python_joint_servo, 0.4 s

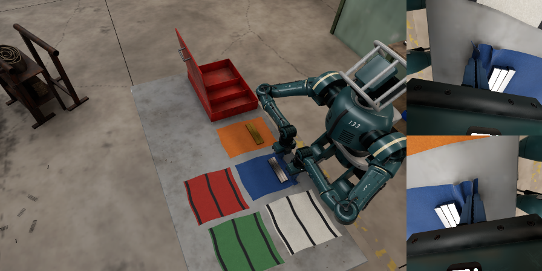R joints 67 35 -85 125 69 -94 -2, 320 -93 13, 0 -1 -100, -100 0 0, 2. L joints 69 26 -88 120 70 -93 2, 321 45 13, 0 -1 -100, 100 -1 0, 2. Torso joints 338. Base. Camera 987 610 1319, -19 -59 -78, -94 34 -3
right.servo_j([1.163, 0.613, -1.489, 2.181, 1.213, -1.640, -0.027])
right.gripper.move(0.002)
left.servo_j([1.205, 0.453, -1.532, 2.092, 1.227, -1.621, 0.040])
left.gripper.move(0.002)
torso.move(0.338)
base.move(0.000, 0.000, 0.000)

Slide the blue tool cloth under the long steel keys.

right.servo_j([1.185, 0.610, -1.467, 2.179, 1.246, -1.659, -0.031])
right.gripper.move(0.003)
left.servo_j([1.226, 0.453, -1.509, 2.101, 1.259, -1.643, 0.043])
